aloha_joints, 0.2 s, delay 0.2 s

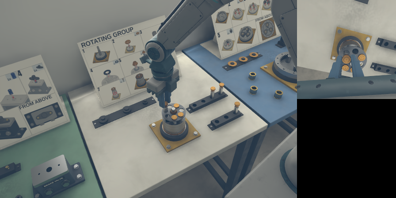R joints -8 30 7 111 -6 40 10, 519 114 159, -1 -1 -100, 15 -99 1, 20. Torso joints 586. Camera 51 473 746, 61 -38 -69, -60 -79 -10
[-0.146, 0.522, 0.123, 1.929, -0.102, 0.703, 0.176, 0.18, 0.586]

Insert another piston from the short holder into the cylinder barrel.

[-0.158, 0.585, 0.110, 1.942, -0.115, 0.627, 0.190, 0.00, 0.586]
